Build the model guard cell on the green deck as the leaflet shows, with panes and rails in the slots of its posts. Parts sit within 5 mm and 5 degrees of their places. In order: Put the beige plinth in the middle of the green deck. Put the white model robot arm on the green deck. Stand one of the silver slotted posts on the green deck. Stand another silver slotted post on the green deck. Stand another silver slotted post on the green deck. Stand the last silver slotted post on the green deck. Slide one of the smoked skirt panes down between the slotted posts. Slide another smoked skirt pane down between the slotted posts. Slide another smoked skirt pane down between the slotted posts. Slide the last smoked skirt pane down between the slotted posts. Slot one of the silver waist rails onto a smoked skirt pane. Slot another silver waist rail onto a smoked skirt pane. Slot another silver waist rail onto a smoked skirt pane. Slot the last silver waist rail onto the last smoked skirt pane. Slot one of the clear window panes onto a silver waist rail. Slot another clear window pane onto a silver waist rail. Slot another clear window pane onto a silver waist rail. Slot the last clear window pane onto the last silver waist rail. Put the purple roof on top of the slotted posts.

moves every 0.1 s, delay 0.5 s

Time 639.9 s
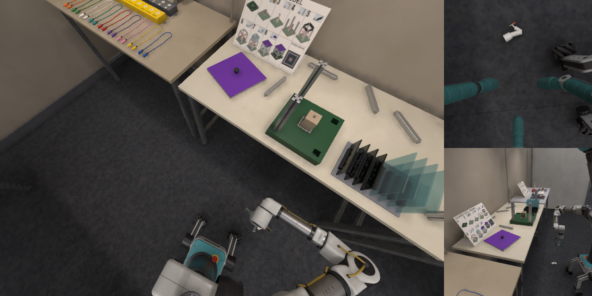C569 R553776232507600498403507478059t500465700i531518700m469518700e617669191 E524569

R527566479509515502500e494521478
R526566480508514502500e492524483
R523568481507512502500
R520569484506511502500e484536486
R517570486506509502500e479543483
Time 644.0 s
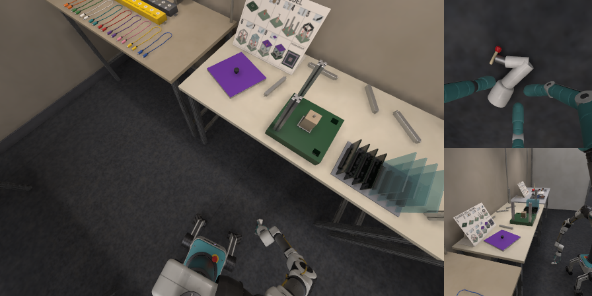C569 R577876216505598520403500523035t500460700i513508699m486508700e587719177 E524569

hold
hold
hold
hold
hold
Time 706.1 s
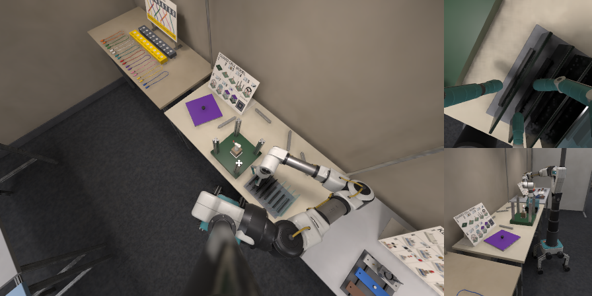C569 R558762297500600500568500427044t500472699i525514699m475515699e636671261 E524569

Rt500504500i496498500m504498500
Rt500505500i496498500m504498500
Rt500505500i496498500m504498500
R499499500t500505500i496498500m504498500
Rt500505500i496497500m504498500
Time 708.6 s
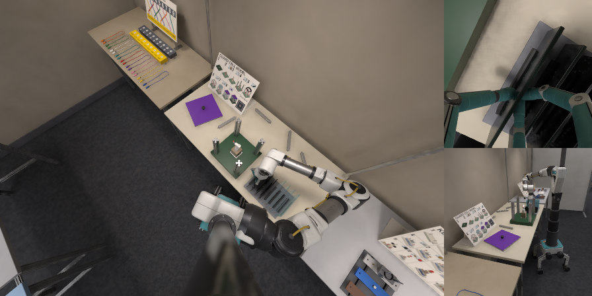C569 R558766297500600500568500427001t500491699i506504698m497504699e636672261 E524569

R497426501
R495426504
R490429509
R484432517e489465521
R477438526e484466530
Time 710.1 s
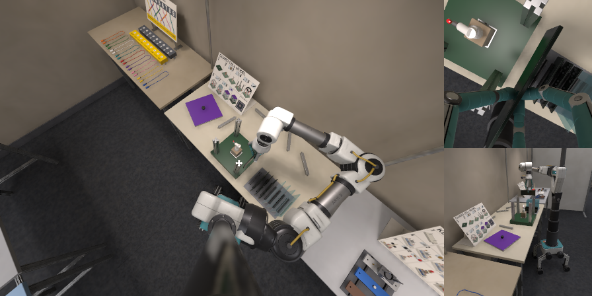C569 R541702319500600499568499427001t500491699i506504698m497503699e620638287 E524569

R454496556502500499500
R458505552
R463516544
R473524532
R484526518
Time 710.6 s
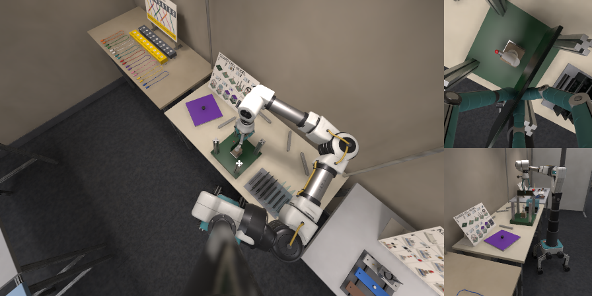C569 R523698343500600499568499427001t500491699i506504698m497503699e600635303 E524569

R493521508i488491494m513486493
hold
R499505499
hold
hold
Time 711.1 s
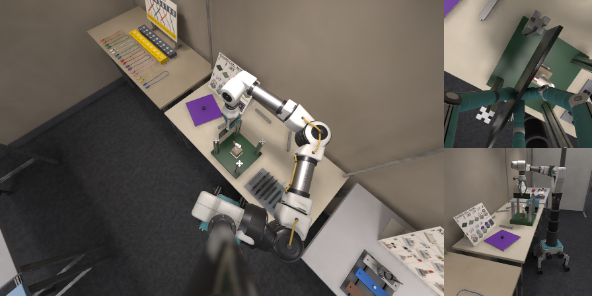C569 R511703359502600500568499427001t500491699i506504698m497503699e584638311 E524569

hold
R497502498501501501500
R497505497501502501500
R497506496501502501500
R497505497
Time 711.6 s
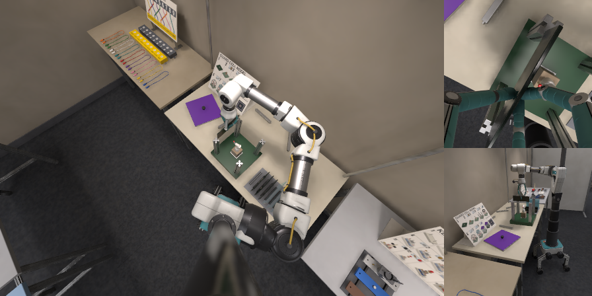C569 R510707360501600501568500427001t500491699i506503698m497503699e584640312 E524569

R498505499
R498506499
R498508499
R498508499
hold
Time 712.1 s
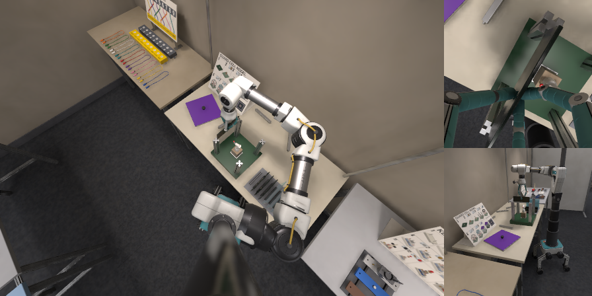C569 R509709359500600502567501425001t500491699i506503698m497503699e585641312 E524569

hold
hold
hold
R499508500i489491495m512486493
R499519500
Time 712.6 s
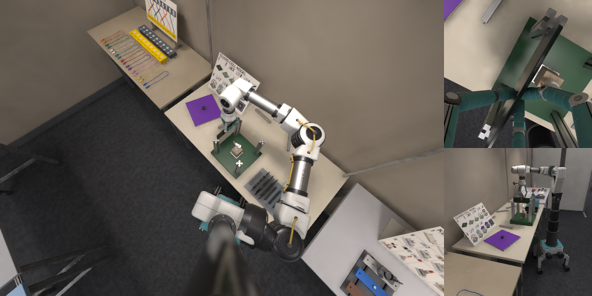C569 R509712359500600502567501425001t500491699i506503698m497503699e585642312 E524569

R499534500
R499545500500500501500
R499556500
R498561500
R499565500
R498565499
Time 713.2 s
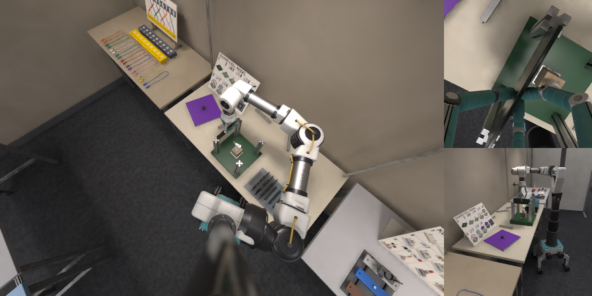C569 R509717360500600502567501425001t500490699i506503698m497503699e585645312 E524569

R498564499
R498560499
R499552499
R499542499
R499531500
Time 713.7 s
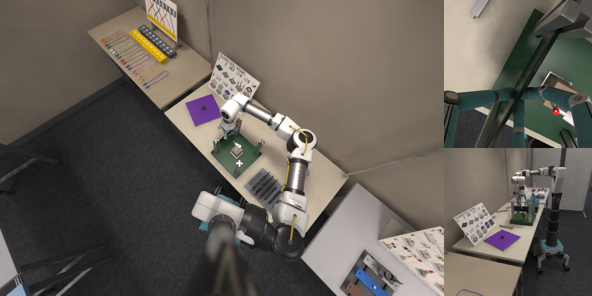C569 R509741360499600501567501425001t500490699i506503698m497503699e584658312 E524569

R498522500
R498513500
Ri490492495m512485492
hold
hold
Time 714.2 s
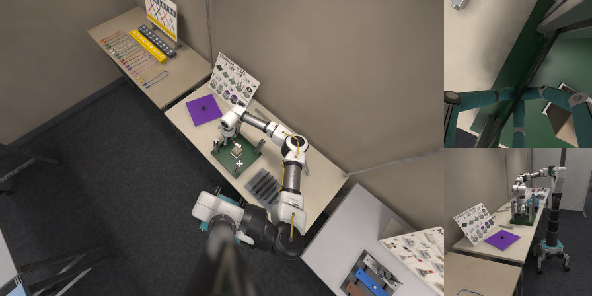C569 R509762360499600501567502425001t500490699i506503698m497503699e582669311 E524569

R499499500t500507498i495496498m506492497
R499498500t500501500i500500501m500500501
R499495500t500499500i501500500m499501500
R499491500t500499500i501501500m499501500
R499484499t500498499i502500499m498500499e502488502
R498478499t500497500i502501500m497500500
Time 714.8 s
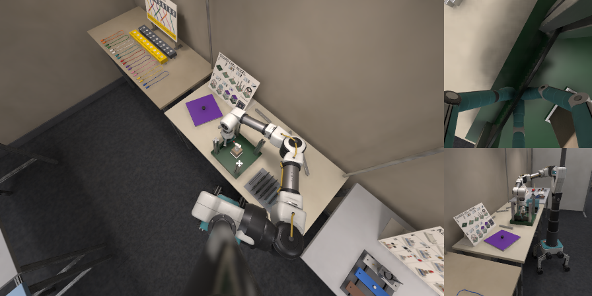C569 R509765360499600502567502426001t500490699i506503698m497503699e581671311 E524569

R498477499t500491500i509504500m488505500
R498479499i509505501m485506500
R499486499t500495500m488505500
Rm497502500
Rm501500500
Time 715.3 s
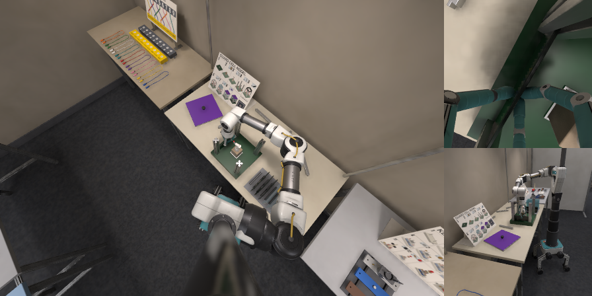C569 R509761360499600502567502426008t500487699i509505698m494505699e582668311 E524569

Rm502499500
hold
hold
hold
hold
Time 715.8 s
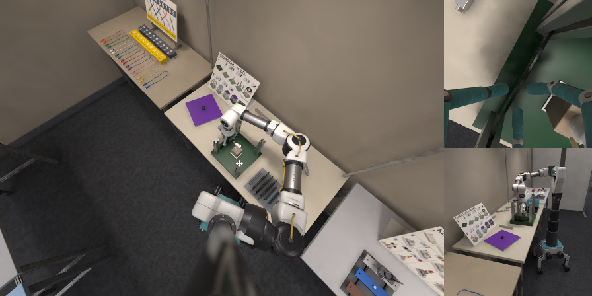C569 R509755360499600502567502426028t500479699i517510699m482510699e583665312 E524569

R499500500
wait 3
R499488499t500496500i504502500m497502500
R499475499t500491500i508505500m492505500
R499457500i508505500
R499445499
R501434498
R503430493
R510431484
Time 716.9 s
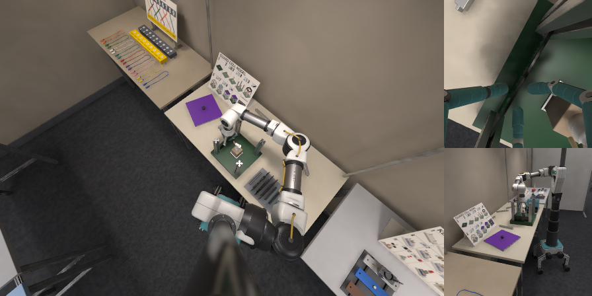C569 R509753360499600502567502425036t500475699i521512699m479512699e583663312 E524569

R518437474499500499500
R529451462
R537465453
R542483446
R544495443499499500500
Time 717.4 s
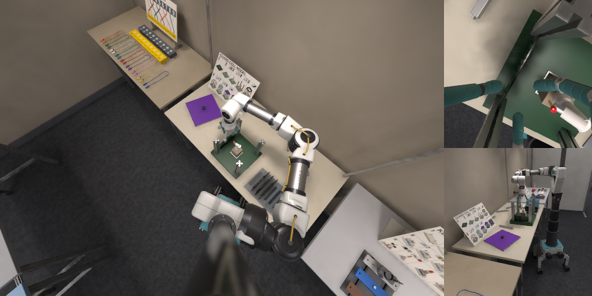C569 R510729358499600502567502426047t500471699i526515699m474515699e587650311 E524569

R545504441
R545509441
R544512442498499499500
R544513442
R543513442
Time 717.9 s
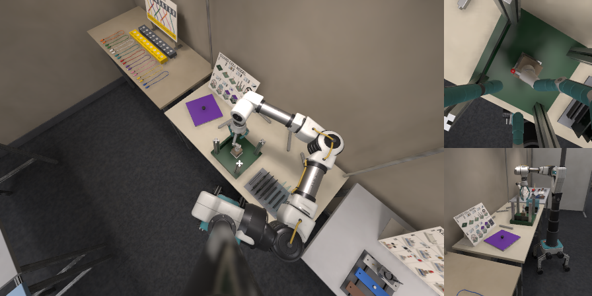C569 R527716339499600502567502426047t500471699i526515699m474515699e605643301 E524569

R543514442
R543519443e543509437
R541525445
R538536450499499499500
R533545455
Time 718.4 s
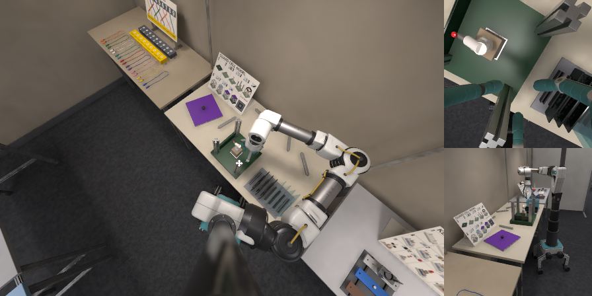C569 R543720318499600501568501426047t500471699i526515699m474515699e625646283 E524569

R526555464
R519562473
R511563483e505527477
R505560490
R501549496
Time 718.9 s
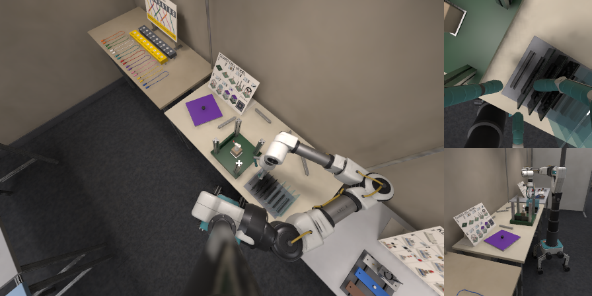C569 R559732298500600501568501427047t500471699i526515699m474515699e639652260 E524569

R499537498
R499522499
R499510499500500500500
hold
R498500499
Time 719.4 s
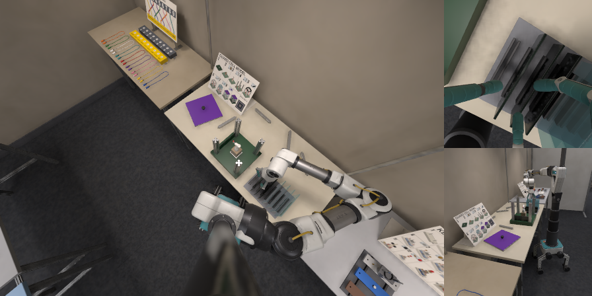C569 R564757291500600500568500427047t500471699i526515699m474515699e641663252 E524569

hold
hold
hold
R498507500t500502500i498499500m502499500
R498514500t500504500i496497500m504498500
R499522500
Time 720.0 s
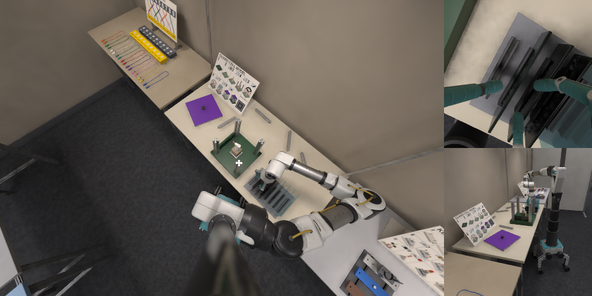C569 R564762290500600500568500427047t500471699i526515699m474515699e640666252 E524569

R499525500t500504500i496498500m504498500
R499523500t500504500i496498500m504498500
R498519499t500504500i496498500m504498500
R499512499t500504500i496498500m504498500
Rt500504500i496498500m503498500
Rt500504500i496498500m503498500
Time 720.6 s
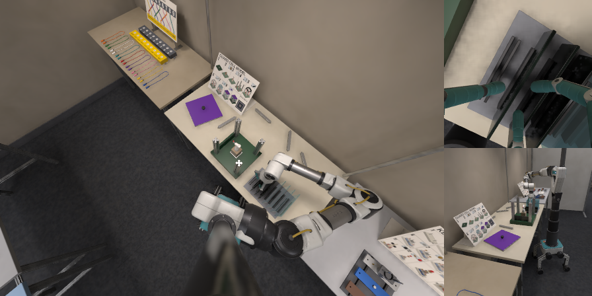C569 R565767291500600500568500427038t500475699i522512699m478513699e640669252 E524569

Rt500504500i496498500m503498500
Rt500504500i496498500m503498500
Rt500504500i496498500m503498500
Rt500504500i496498500m503498500
Rt500504500i496497500m503498500
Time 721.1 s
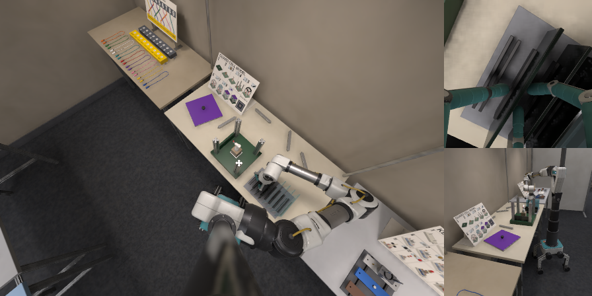C569 R564773290500600500568500427023t500482699i515509699m484509699e639672253 E524569

Rt500504500i496497500m503498500
Rt500504500i496497500m503498500
Rt500499500i496497500m503498500
Ri495497500m504498500
Ri495497499m504498500
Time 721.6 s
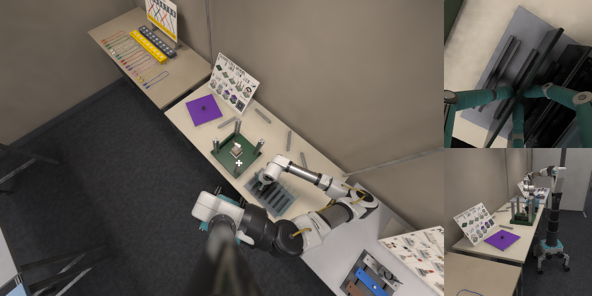C569 R564773290500600500568500427010t500489699i509506699m489507699e639672253 E524569

Rm504498500
Rm504498500
Ri499499499m501499500
Rt500505498i492495497m506496497
Rt500511496i486491493m513492493
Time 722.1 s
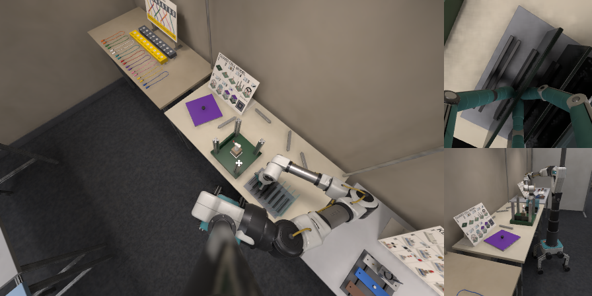C569 R564773290500600500568500427005t500487699i505503700m494504700e639672253 E524569

R498495500t500514495i481489491m517490491
R498487500
R498479500
R499474500m516491493e504485496
R498467500
R497458501500499500500
R493447503500496500500
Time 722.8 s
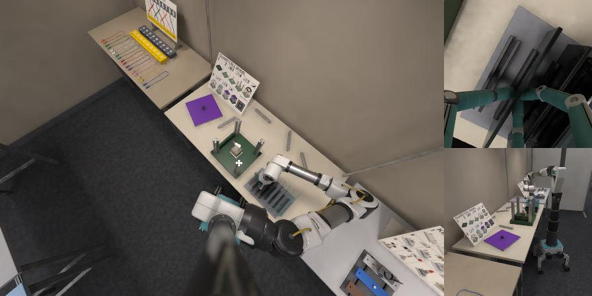C569 R564772290500600500568500427001t500489699i504502699m495502699e639671253 E524569

R489437505500492500500
R483432510500487500500e496467517
R476431514499483500500e493464527
R471435517499479499500
R468441519499476500500
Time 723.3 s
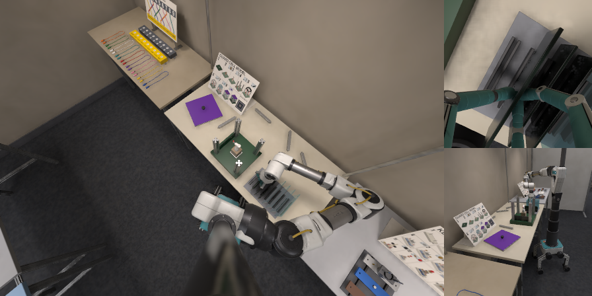C569 R564758291500600500569500428001t500489699i504502699m495502699e640664252 E524569

R466447520500474500500
R466453520500474500500
R466458520500474500500
R466462520500474500500
R465464520500474500500
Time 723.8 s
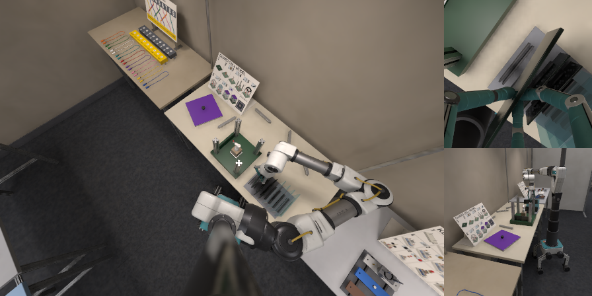C569 R557734296500600500582500443001t500489699i503502699m495502699e636651265 E524569

R465464520500474500500
R466464520500474500500
R466464520501474501500
R466465520501474501500e474480523
R465465520501474501500e474481522
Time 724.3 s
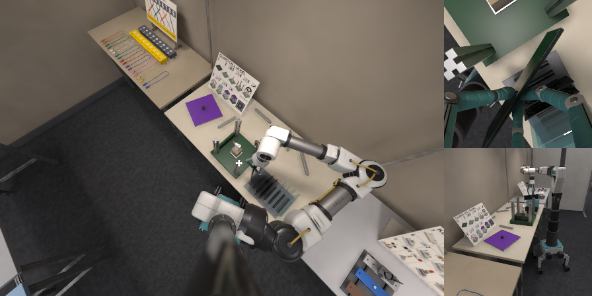C569 R544717304500600500597500475001t500489699i503502699m495502699e627643280 E524569

R466466520501474500500
R465468520500474500500
R466472520500474500500
R465477520500474500500
R466487520501474500500
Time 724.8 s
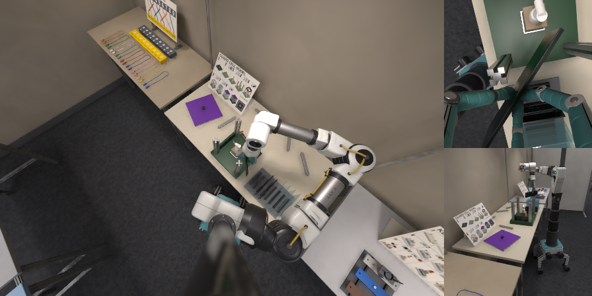C569 R531703312500600500599500511001t500489699i503502699m495502699e615635291 E524569

R466500520501474500500
R470517518501477500500
R477534514501483500500
R485542508500489500500
R492539503
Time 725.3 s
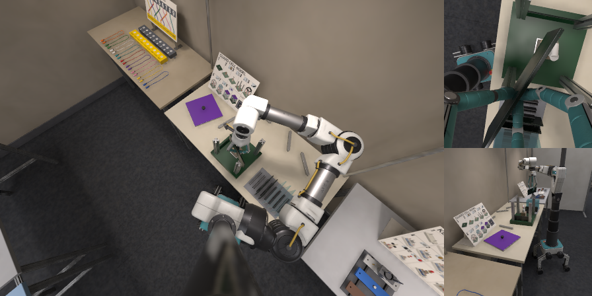C569 R519692320500600500589500546001t500489699i503502699m495502699e602630301 E524569

R496528500
R498516499
hold
hold
hold
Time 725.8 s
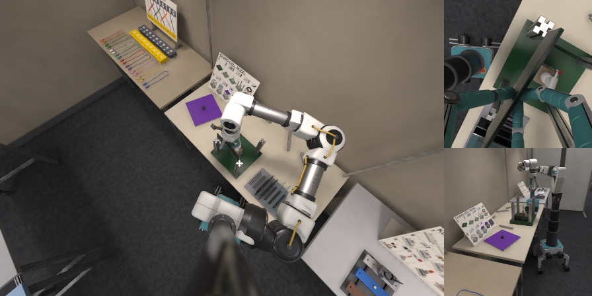C569 R509703326500600500574500568001t500489699i503502699m495502699e595637306 E524569

hold
R500502499501499501500
R501505499502498501500
R501506499
R500505500
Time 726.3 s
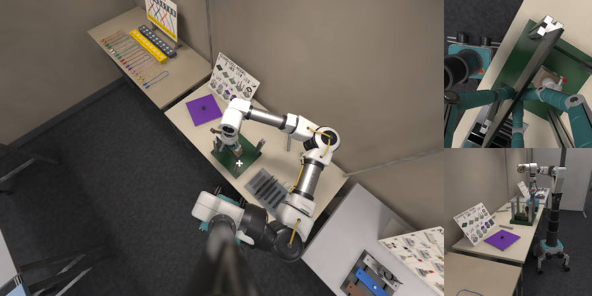C569 R509707326500600501573500568001t500489699i503502699m495502699e596640307 E524569

R499505500
R498506500
R499507499
R499507499
hold
hold
